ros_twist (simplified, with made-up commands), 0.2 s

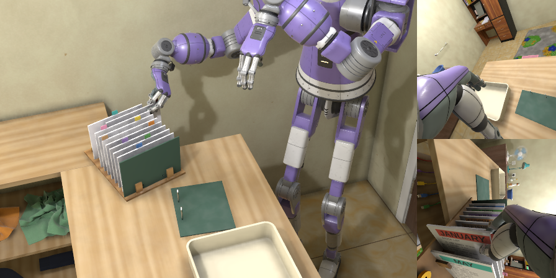R 369 -512 140, 66 -31 -68, 43 90 0, 0, tips 15 40 124, 23 54 125, 6 54 125, -10 40 60. L 480 -66 475, 0 0 -100, -100 0 0, 96, tips 15 12 123, 21 -106 124, 4 -106 125, -13 -107 122. Base. Camera 1766 554 1378, -67 -40 -62, -49 87 -4

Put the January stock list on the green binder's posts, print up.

right_twist: {linear: {x: 0.000, y: 0.000, z: 0.009}, angular: {x: 0.00, y: 0.00, z: 0.00}}
right_gripper: {position: 0.000}
right_thumb: {thumb_x: 0.000, thumb_y: 0.000, thumb_z: 0.000}
right_index: {index_x: 0.000, index_y: 0.000, index_z: 0.000}
right_middle: {middle_x: 0.000, middle_y: 0.000, middle_z: 0.000}
right_ring: {ring_x: 0.000, ring_y: 0.000, ring_z: 0.000}
left_twist: {linear: {x: 0.000, y: 0.000, z: 0.000}, angular: {x: 0.00, y: 0.00, z: 0.00}}
left_gripper: {position: 0.096}
left_thumb: {thumb_x: 0.000, thumb_y: 0.000, thumb_z: 0.000}
left_index: {index_x: 0.000, index_y: 0.000, index_z: 0.000}
left_middle: {middle_x: 0.000, middle_y: 0.000, middle_z: 0.000}
left_ring: {ring_x: 0.000, ring_y: 0.000, ring_z: 0.000}
cmd_vel: {linear: {x: 0.000, y: 0.000}, angular: {z: 0.00}}
